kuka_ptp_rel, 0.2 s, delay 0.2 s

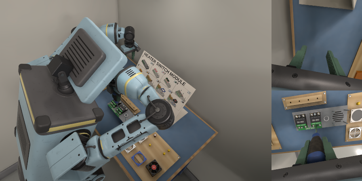R joints 139 15 -89 117 -67 86 88, 331 0 197, 1 1 -100, 23 -97 0, 29. L joints 124 43 -95 75 96 -92 122, 600 317 125, 1 0 -100, -100 0 -1, 51. Torso joints 416. Base. Camera 79 -553 973, 36 53 -76, 85 -53 4

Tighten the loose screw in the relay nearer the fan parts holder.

R: PTP_REL {A1 -0.24, A2 0.16, A3 0.97, A4 -0.17, A5 0.03, A6 1.11, A7 -4.72}
R: GRIP(0.0)
